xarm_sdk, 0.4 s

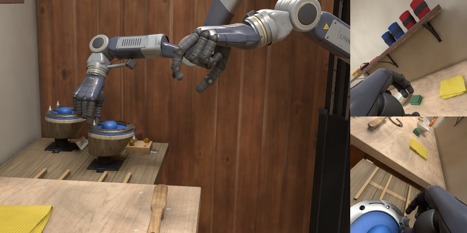R 484 -406 144, 0 0 -100, 63 78 0, 12, tips 16 27 124, 15 67 125, 6 43 74, -10 40 66, -21 39 60. L 453 168 361, 50 -7 -87, -86 7 -50, 36, tips 15 -21 125, 24 -72 125, 6 -72 125, -10 -40 66, -21 -39 59. Base. Camera 847 976 501, -40 -89 -23, -91 41 2
right.set_servo_cartesian([484.0, -406.0, 144.2, -179.8, -0.1, 140.8])
right.set_gripper_position(110)
right.move_thumb(15.6, 27.4, 124.4)
right.move_index(15.2, 66.6, 125.4)
right.move_middle(6.1, 43.2, 74.0)
right.move_ring(-9.5, 40.4, 66.4)
right.move_little(-21.5, 39.1, 59.5)
left.set_servo_cartesian([453.0, 168.5, 360.6, -150.0, -1.8, -95.5])
left.set_gripper_position(318)
left.move_thumb(15.2, -21.2, 124.7)
left.move_index(23.5, -72.3, 125.3)
left.move_middle(5.9, -72.0, 125.1)
left.move_ring(-9.7, -40.3, 66.2)
left.move_little(-21.5, -38.9, 59.5)
base.move(0.0, 0.0, 0.0)

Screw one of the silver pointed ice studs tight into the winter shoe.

right.set_servo_cartesian([483.0, -407.7, 144.7, -179.9, 0.1, 179.1])
right.set_gripper_position(109)
right.move_thumb(15.1, 27.4, 124.4)
right.move_index(15.0, 66.1, 125.2)
right.move_middle(5.7, 43.5, 73.9)
right.move_ring(-9.5, 40.4, 66.5)
right.move_little(-21.4, 39.1, 59.6)
left.set_servo_cartesian([452.9, 168.3, 360.7, -150.0, -1.8, -95.5])
left.set_gripper_position(315)
left.move_thumb(15.3, -21.2, 124.8)
left.move_index(23.6, -72.2, 125.3)
left.move_middle(5.9, -71.9, 125.2)
left.move_ring(-9.8, -40.5, 65.5)
left.move_little(-21.3, -38.8, 59.5)
base.move(0.0, -0.2, 0.0)
